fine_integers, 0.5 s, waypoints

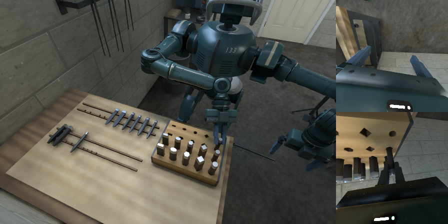R 451 179 122, 61 36 -71, -52 86 0, 15. L 379 420 114, 0 0 -100, 0 100 0, 110. Base. Camera 852 190 664, -58 -35 -74, -53 85 1
45133,17851,12152,-6397,22807,2598,1502,37865,42041,11379,12,-31415,9,11000,0,0,0

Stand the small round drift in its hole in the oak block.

45214,17746,11270,-6396,22788,2541,28,37846,42039,11378,6,-31413,12,11000,0,-29,-1
